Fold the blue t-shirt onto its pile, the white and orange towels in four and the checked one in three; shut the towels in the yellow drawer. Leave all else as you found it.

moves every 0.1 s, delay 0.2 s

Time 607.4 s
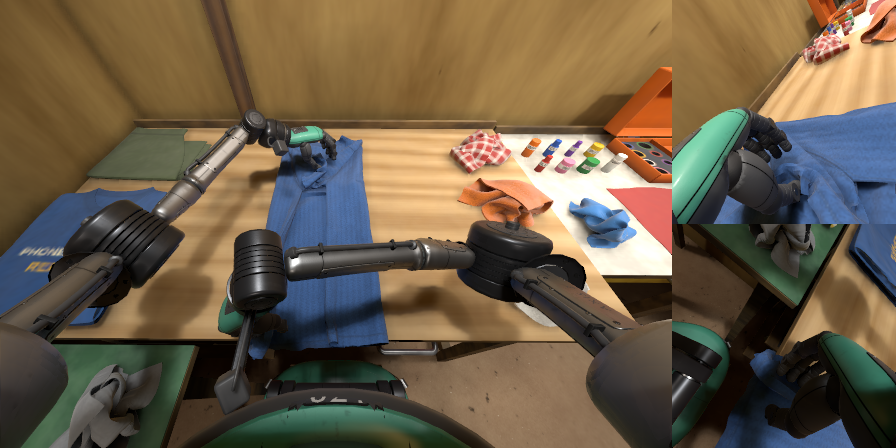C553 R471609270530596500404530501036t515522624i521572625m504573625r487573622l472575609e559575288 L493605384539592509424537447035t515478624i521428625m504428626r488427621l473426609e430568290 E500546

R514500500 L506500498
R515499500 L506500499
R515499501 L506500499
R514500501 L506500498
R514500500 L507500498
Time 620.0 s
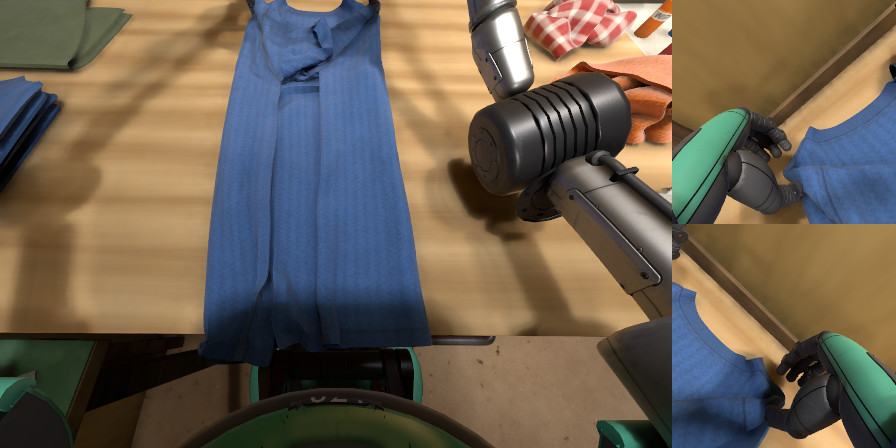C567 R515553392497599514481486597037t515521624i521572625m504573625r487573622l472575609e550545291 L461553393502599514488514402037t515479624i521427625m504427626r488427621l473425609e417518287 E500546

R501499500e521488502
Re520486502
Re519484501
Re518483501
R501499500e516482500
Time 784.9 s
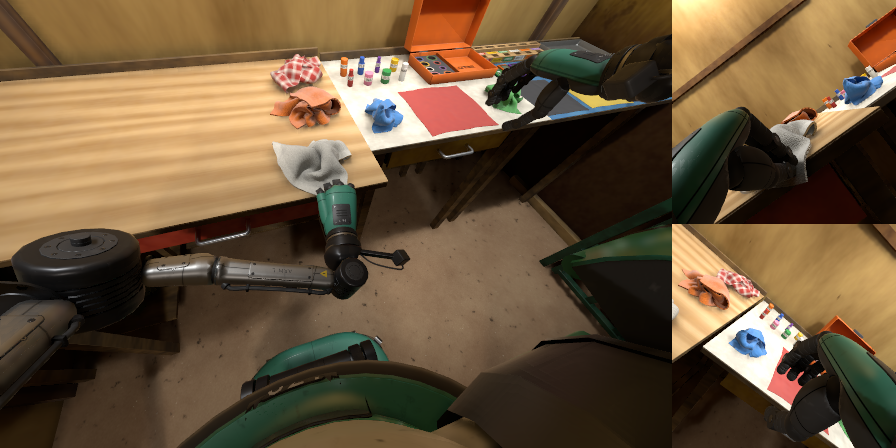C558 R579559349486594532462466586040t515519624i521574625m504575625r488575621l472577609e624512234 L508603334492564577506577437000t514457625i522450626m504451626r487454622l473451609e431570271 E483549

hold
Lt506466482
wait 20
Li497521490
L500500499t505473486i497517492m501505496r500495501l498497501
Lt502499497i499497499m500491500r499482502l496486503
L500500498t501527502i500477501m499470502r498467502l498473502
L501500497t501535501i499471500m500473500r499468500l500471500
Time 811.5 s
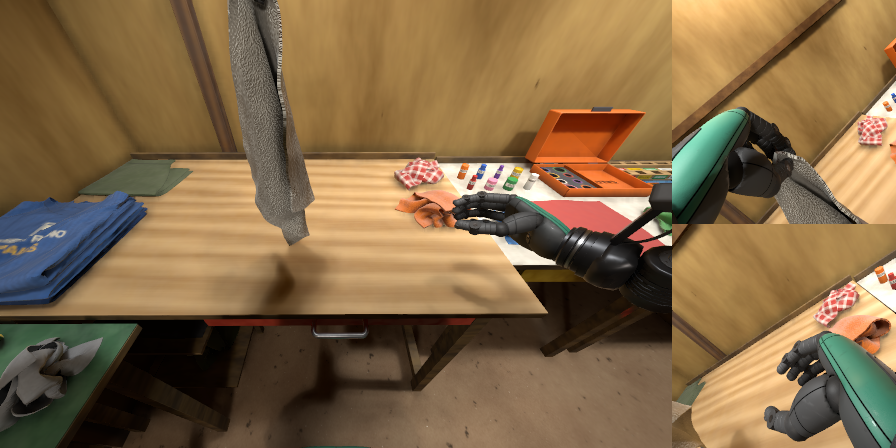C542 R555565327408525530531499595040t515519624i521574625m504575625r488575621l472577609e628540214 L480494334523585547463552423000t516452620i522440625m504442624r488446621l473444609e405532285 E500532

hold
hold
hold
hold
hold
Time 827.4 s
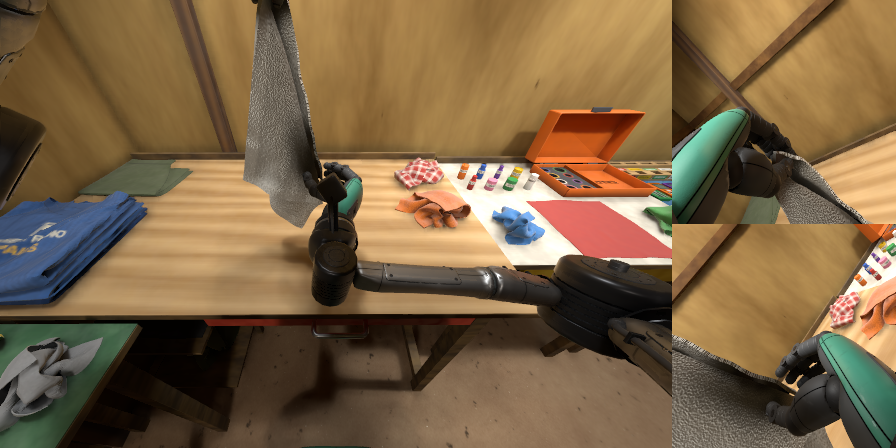C542 R492554344442500581581500558030t515525624i521569626m504570626r488570621l472572609e581566285 L482494348490585551517552416000t516452620i522441625m504442624r488446621l473444609e424518291 E500532

hold
hold
hold
hold
hold
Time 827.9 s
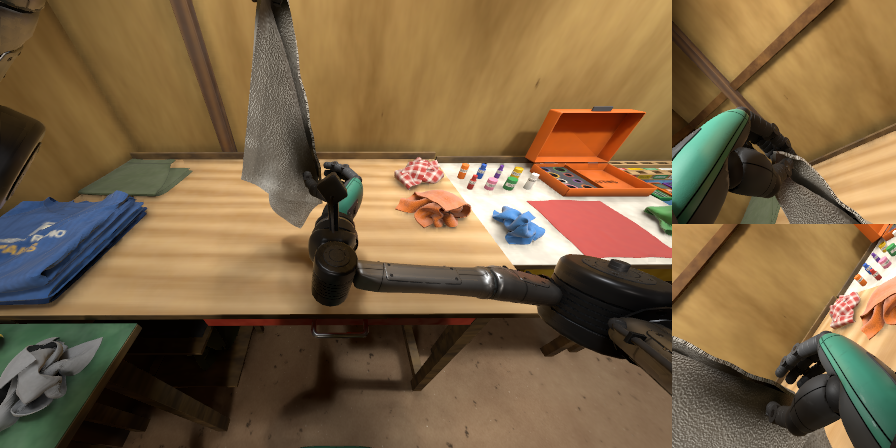C542 R492554344442500581581500558030t515525624i521569626m504570626r488570621l472572609e581566285 L482494348490585551517552416000t516452620i522441625m504442624r488446621l473444609e424518291 E500532

hold
hold
hold
hold
hold
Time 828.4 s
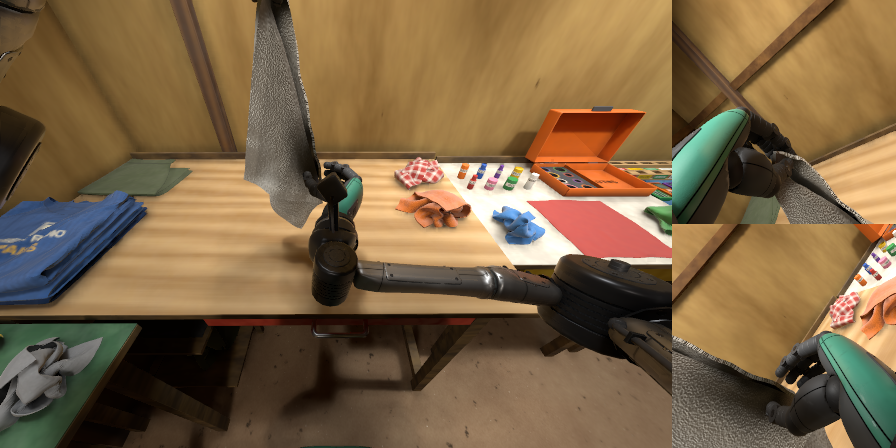C542 R492554344442500581581500558030t515525624i521569626m504570626r488570621l472572609e581566285 L482494348490585551517552416000t516452620i522441625m504442624r488446621l473444609e424518291 E500532

hold
hold
hold
Rt500501500i500499500m500499500r500496500l500496500e499504498
Rt501507499i500496499m500498499r500494500l500494500
R501500501t500502500i500497500m500497500r500499500l501498500e499508496
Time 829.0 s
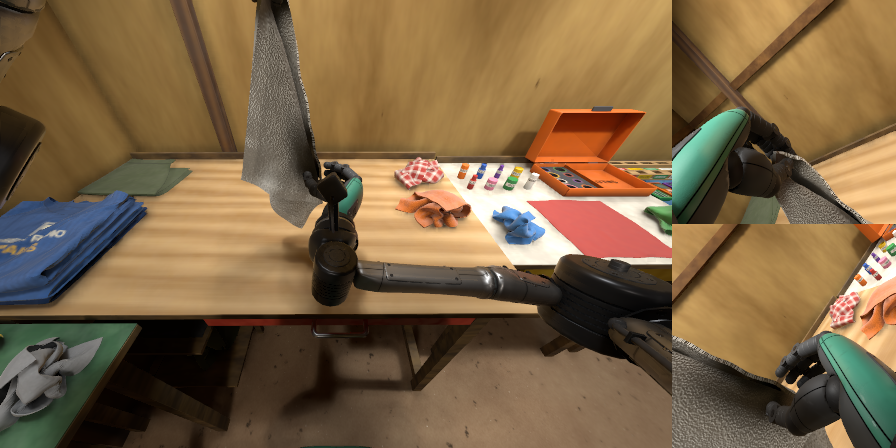C542 R492554344442500581581500558030t515525624i521569626m504570626r488570621l472572609e581566285 L482494348490585551517552416000t516452620i522441625m504442624r488446621l473444609e424518291 E500532

Rt500504499i500497499r500496500l501496500e499510495
R501500501t501513496i499493498m500496499r500497500
Rt500503500i500496500m500496500r500495500l500496500e499507496
R501500501i500498501m500495500e499509495
Rt499497502i500500501r500496500l500497500e499509496
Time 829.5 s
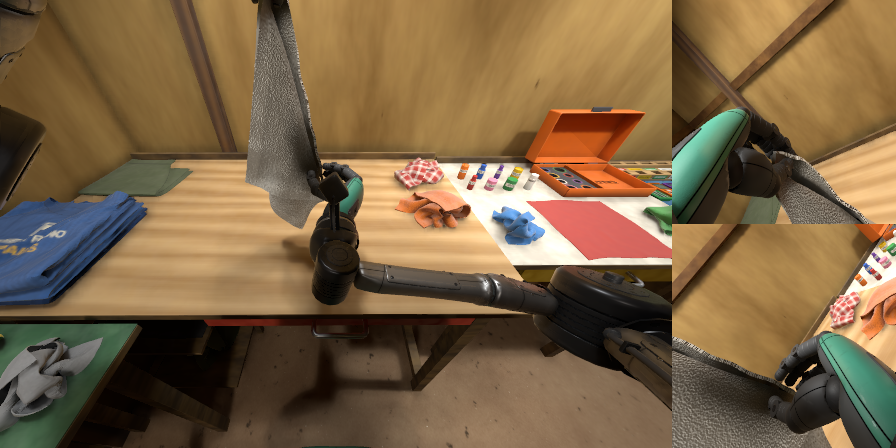C542 R492554345442500581581500558014t516534622i521563624m504565625r488563622l473565609e581570284 L482495349490585551517552416000t516452620i522441625m504442624r488446621l473444609e424518291 E500532

Rt500500501i500497500m500495500e499508496
R501499501t500503501i500496500m500495500r500496500l500496500e499508496
R501499501t500504500i500496500e499507496
R501500500500500499500t500504500i500496500m500495500r500496500l500495500e499507496
R501499500t500505500i500496500m500495500r500495500l500494500
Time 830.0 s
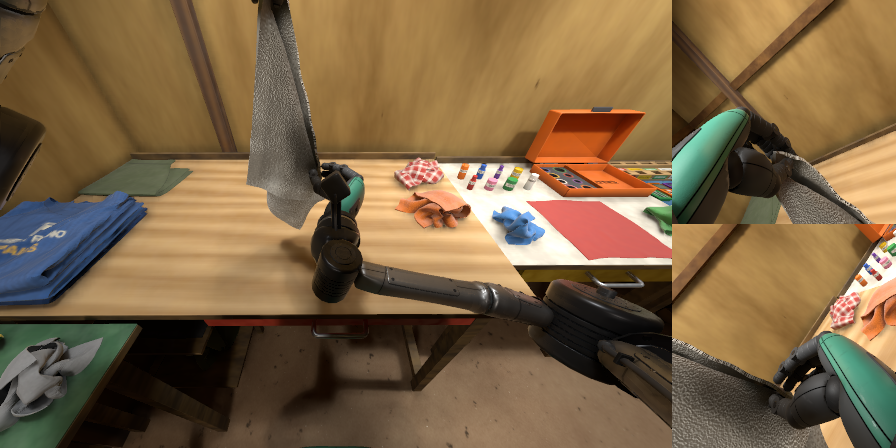C542 R493554345442500581581500558010t515534625i521559625m504558625r488558622l473561609e580574281 L482495349490585551517552416000t516452620i522441625m504442624r488446621l473444609e424518291 E500532

R501500501t500504500i500496500m500495500r500495500l500494500
Rt500505500i500495500m500495500r500495500l500494500
R500500500t500506500i500495500m500494500r500495500l500494500
Rt500507499i500494499m500493499r500495500
Rt500504499i500492498
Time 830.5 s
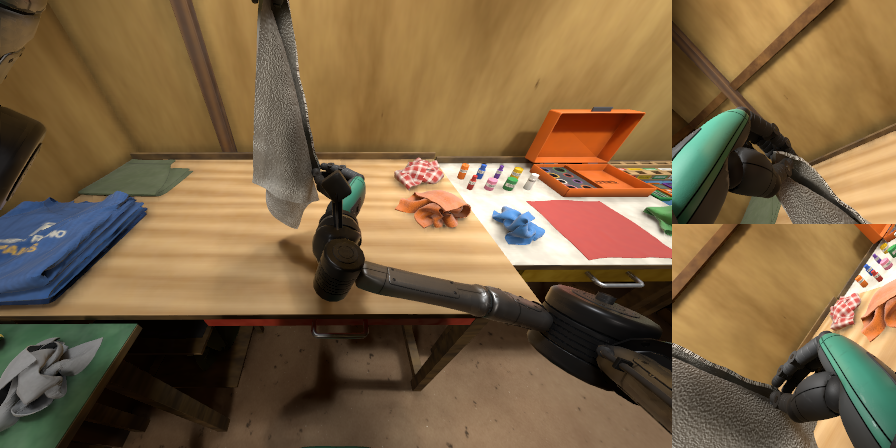C542 R493554346442500581581500558002t515537625i521555626m504553626r487551622l472552610e580576280 L482494349490585551517552416000t516452620i522441625m504442624r488446621l473444609e424518291 E500532

Rt500509497i500494498m500495497
Rt502523491i499488495m501492495
Rt504536483i498483492m501489493
Rt505541479i497479490m502487493
hold
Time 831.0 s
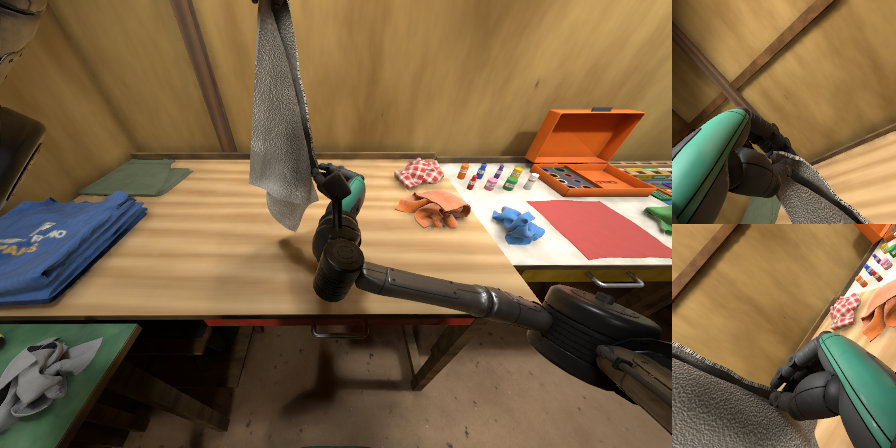C542 R493554346442500581581500558000t515537626i522553626m503552627r488547622l472549610e580576280 L482494349490585551517552416000t516452620i522441625m504442624r488446621l473444609e424518291 E500532

Rt505539480
hold
hold
hold
hold
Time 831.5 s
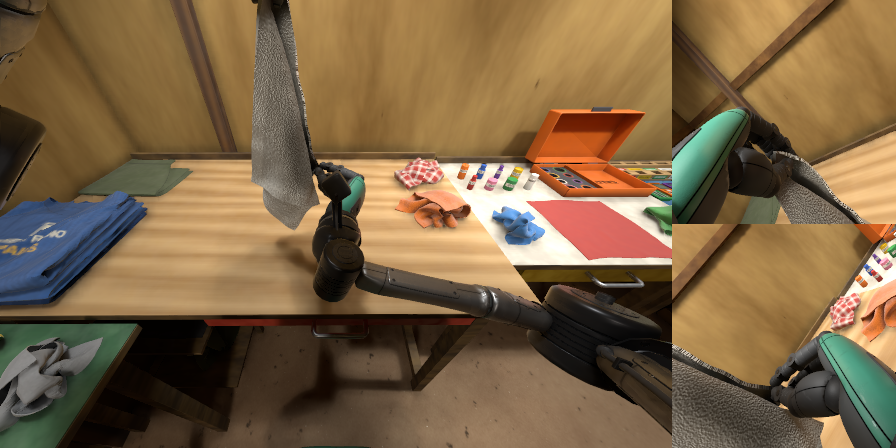C542 R493554346442500581581500558000t516543624i523555627m503546624r488547622l472549610e580576280 L482494349490585551517552416000t516452620i522441625m504442624r488446621l473444609e424518291 E500532

R502499500
R505499500
R507500500t502526487i497483492m502496497r500502500l500503500
R508500501t500511495i497491496m501500499r500504500l500504500
R506499504t499494500i498502499m501510501r500508500l499513501
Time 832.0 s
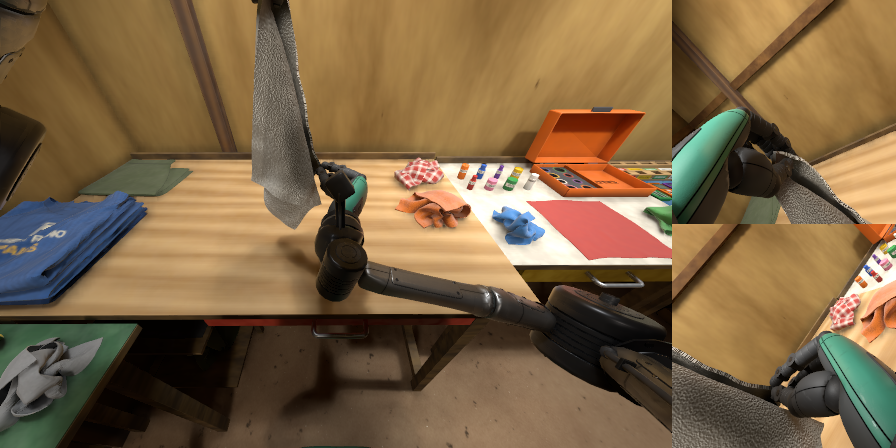C542 R494554346442500581581500558000t516543624i523555627m503546624r488547622l472549610e581576280 L482494349490585551517552416000t516452620i522441625m504442624r488446621l473444609e424518291 E500532

R504499506t498497500i497497499m501507501r500505500l500505500
R504499507t498491501i498502499m501513502r500508500l500505500
R503499507i498499498r500504500l501501499
R502499507t500488500i498506498m501514501r500508500l501505499
R500500507t501490500i498507498m501515501r500508500l501506499
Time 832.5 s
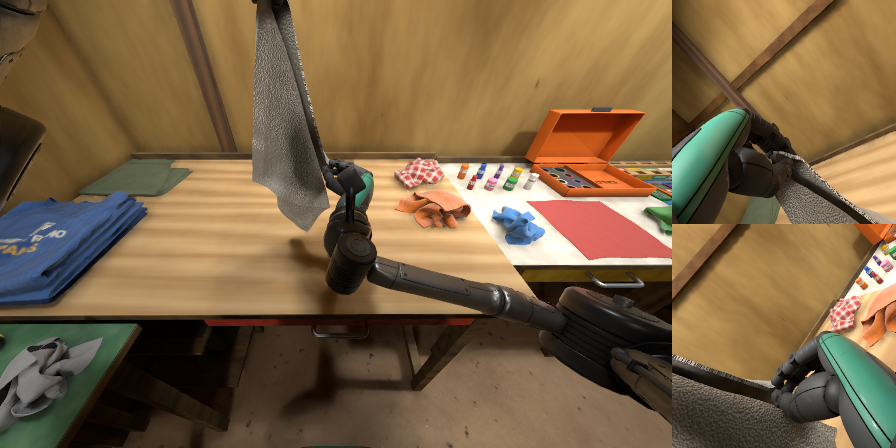C542 R497554348442500581581500558004t514538624i522558626m504555625r488556621l472558610e584575279 L482495349490585551517552416000t516452620i522441625m504442624r488446621l473444609e424518291 E500532

R500499507t501495500i498507498m501514501l500507500
R499499506m500511501l499505500
R499499505
R499499503t500501500i499496499m500505501
Ri500494500m500503502
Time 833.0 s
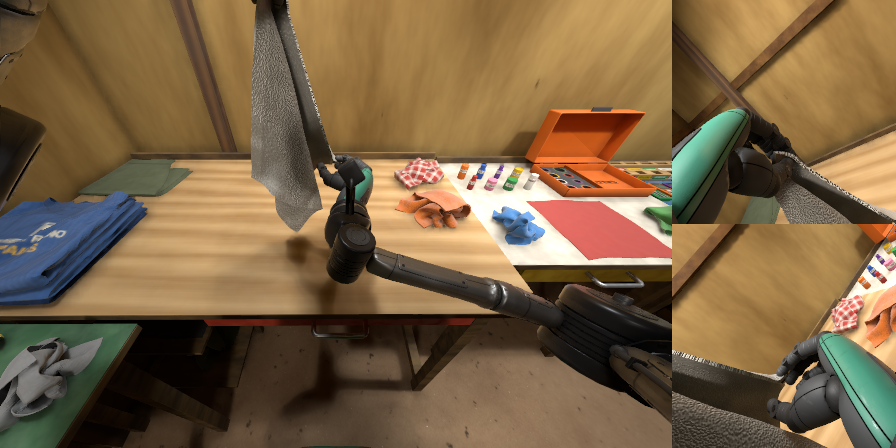C542 R497554352442500581581500558026t515529625i520570625m504568624r488565621l473566609e583575280 L482495349490585551517552416000t516452620i522441625m504442624r488446621l473444609e424518291 E500532

R500500500i500493500m500502502
Rt501510498i500498500m500502501r500502500l500502500
R500500500t502521493i500494498m500496499r500501500l500501500
Rt502527490i500491497m500493498
Rt501517493i500493498m500494498r500499500
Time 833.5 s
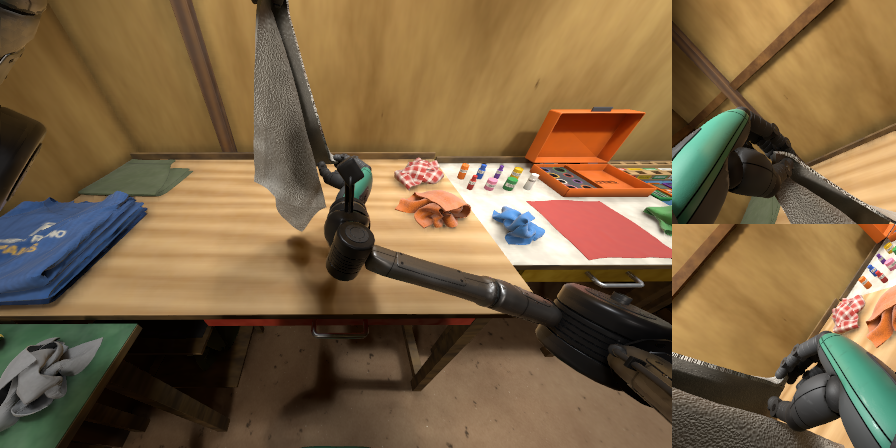C542 R497554353442500581581500558020t516533624i521567625m504570625r488566621l472567609e583575280 L482495349490585551517552416000t516452620i522441625m504442624r488446621l473444609e424518291 E500532

Rt500506498i500496499r500498500l500499500
Rt500501500i500498500m500499500l500498500
Rt499499501i500499500
Rt499497502i500500501m501500501r500499500
Rt499495502i500501500r500499500l500499500
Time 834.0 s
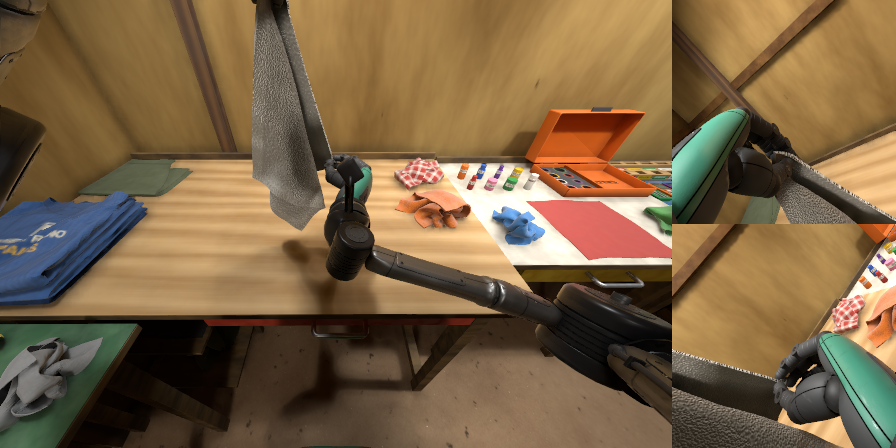C542 R497554353442500581581500558003t517547620i521564624m504565624r488564621l472566609e583575280 L482495349490585551517552416000t516452620i522441625m504442624r488446621l473444609e424518291 E500532

Rt499494502i500502500
Rt499495502i500502500r500498500l500498500
Rt499496502
Rt500497501i500502501
Rt500493501i500500501m500499500r500502500l500502500
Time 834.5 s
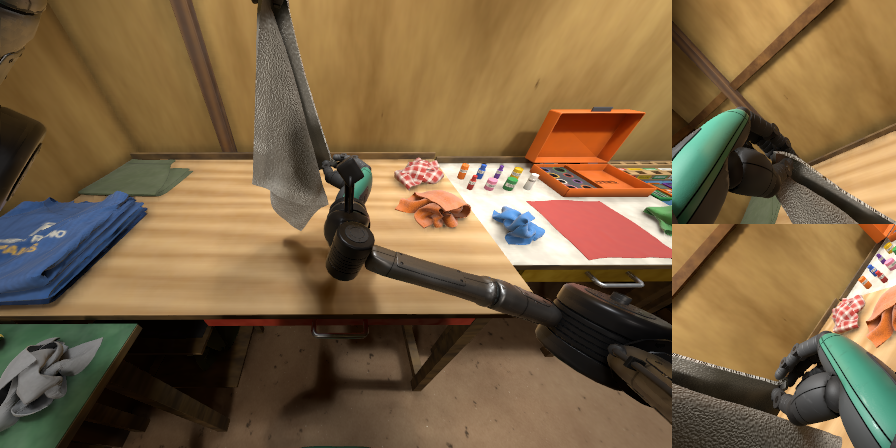C542 R497554353442500581581500558011t515540623i521566624m504565625r488563621l472565609e583575280 L482494349490585551517552416000t516452620i522441625m504442624r488446621l473444609e424518291 E500532

Rt500491501i500498501r500503500l500503500
Ri499497501m499499501
Ri499497500
hold
Ri500500499
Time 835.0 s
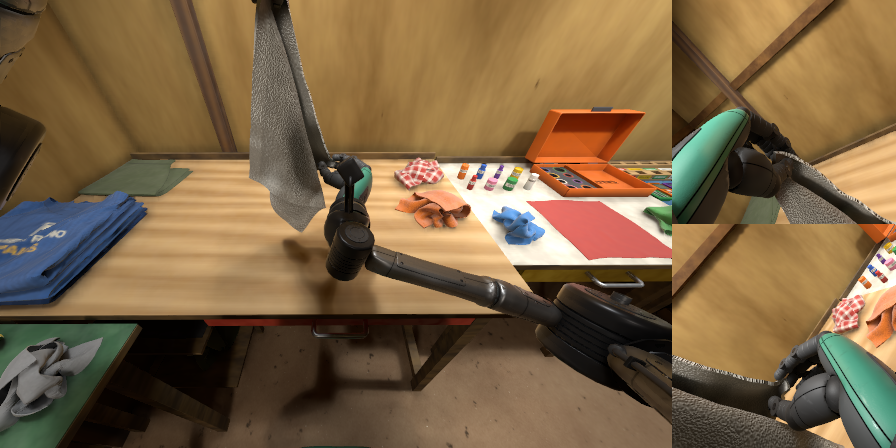C542 R497554353442500581581500558019t515531624i521565626m504564625r488565621l472567609e583575280 L482494349490585551517552416000t516452620i522441625m504442624r488446621l473444609e424518291 E500532

hold
hold
hold
hold
hold
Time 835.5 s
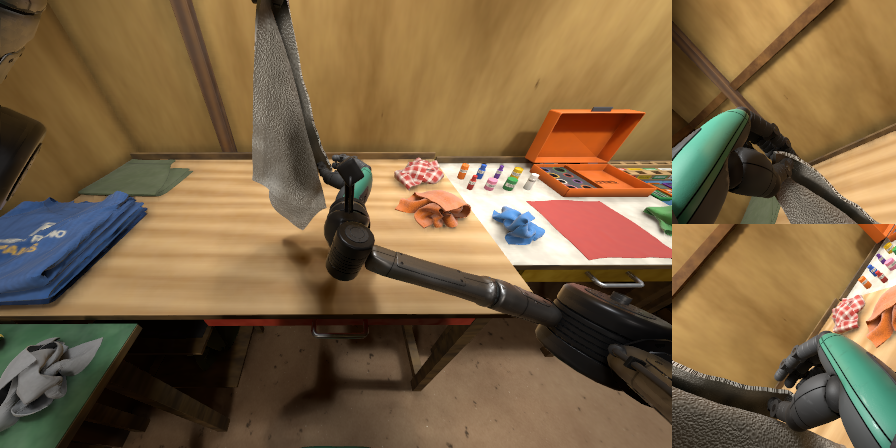C542 R497554353442500581581500558019t515530625i521564625m504564626r488565621l472567609e583575280 L482494349490585551517552416000t516452620i522441625m504442624r488446621l473444609e424518291 E500532

hold
hold
hold
hold
hold
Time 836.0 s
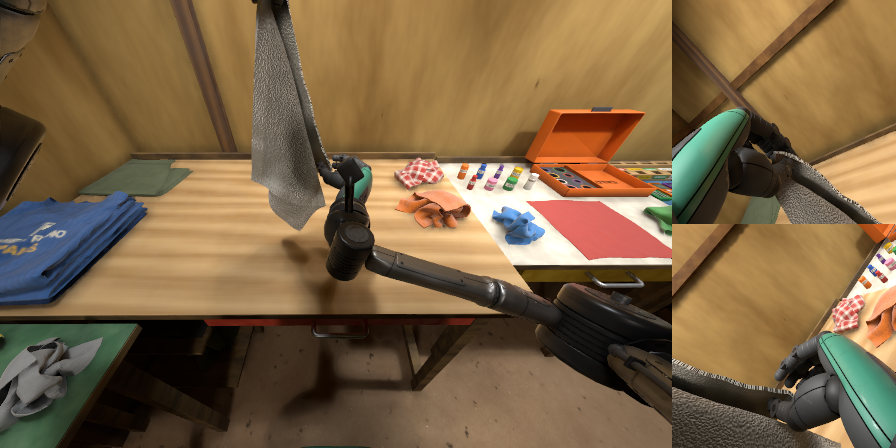C542 R497554353442500581581500558019t515530625i521564625m504564626r488565621l472567609e583575280 L482494349490585551517552416000t516452620i522441625m504442624r488446621l473444609e424518291 E500532

hold
hold
hold
hold
hold
